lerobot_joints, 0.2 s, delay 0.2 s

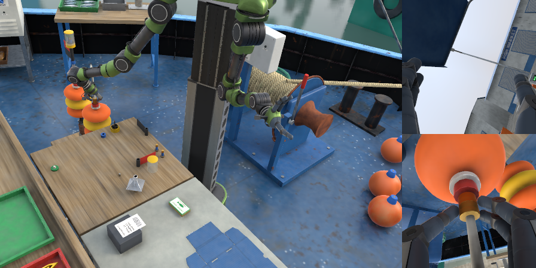R joints 76 27 43 -17 -108 15, 105 -683 902, -40 -16 -90, 17 -98 9, 25, tips 0 -22 144, 12 20 146, -12 20 146. L joints 44 -20 141 1 -35 -1, 403 523 1431, 59 55 59, 43 40 -81, 126, tips 0 75 145, 12 -74 147, -12 -74 147. Torso joints 838. Base. Camera 1544 608 2178, -73 -28 -63, -42 90 10
{"right_j1.pos": 75.8, "right_j2.pos": 26.7, "right_j3.pos": 43.4, "right_j4.pos": -17.1, "right_j5.pos": -107.7, "right_j6.pos": 14.8, "right_grip.pos": 20, "right_thumb_x.pos": 0.0, "right_thumb_y.pos": -22.2, "right_thumb_z.pos": 144.3, "right_index_x.pos": 11.5, "right_index_y.pos": 20.3, "right_index_z.pos": 145.7, "right_middle_x.pos": -11.5, "right_middle_y.pos": 19.8, "right_middle_z.pos": 146.4, "left_j1.pos": 43.6, "left_j2.pos": -20.2, "left_j3.pos": 140.9, "left_j4.pos": 0.8, "left_j5.pos": -34.8, "left_j6.pos": -0.7, "left_grip.pos": 100, "left_thumb_x.pos": 0.0, "left_thumb_y.pos": 75.2, "left_thumb_z.pos": 145.4, "left_index_x.pos": 11.5, "left_index_y.pos": -74.1, "left_index_z.pos": 146.5, "left_middle_x.pos": -11.5, "left_middle_y.pos": -74.1, "left_middle_z.pos": 146.5, "t1.pos": 838.2, "forward.pos": 0.0, "left.pos": 0.0, "turn_left.pos": 0.0}

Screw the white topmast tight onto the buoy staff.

{"right_j1.pos": 75.0, "right_j2.pos": 6.5, "right_j3.pos": 72.4, "right_j4.pos": -40.7, "right_j5.pos": -87.2, "right_j6.pos": -36.5, "right_grip.pos": 18, "right_thumb_x.pos": 0.0, "right_thumb_y.pos": -19.5, "right_thumb_z.pos": 143.8, "right_index_x.pos": 11.5, "right_index_y.pos": 20.4, "right_index_z.pos": 145.7, "right_middle_x.pos": -11.5, "right_middle_y.pos": 19.9, "right_middle_z.pos": 146.3, "left_j1.pos": 43.5, "left_j2.pos": -20.3, "left_j3.pos": 141.0, "left_j4.pos": 0.7, "left_j5.pos": -34.8, "left_j6.pos": -0.6, "left_grip.pos": 100, "left_thumb_x.pos": 0.0, "left_thumb_y.pos": 75.2, "left_thumb_z.pos": 145.4, "left_index_x.pos": 11.5, "left_index_y.pos": -74.1, "left_index_z.pos": 146.5, "left_middle_x.pos": -11.5, "left_middle_y.pos": -74.1, "left_middle_z.pos": 146.5, "t1.pos": 838.2, "forward.pos": -0.2, "left.pos": 0.0, "turn_left.pos": 0.0}
